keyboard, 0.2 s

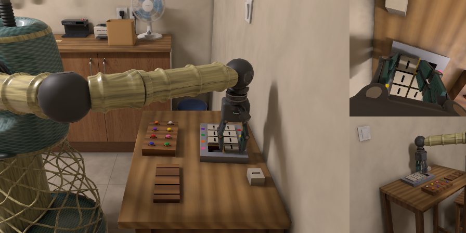R 183 520 855, 0 100 0, -100 0 7, 57. Camera 571, 0 45 89, 100 0 0

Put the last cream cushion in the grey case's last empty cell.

> d3 r12 s6
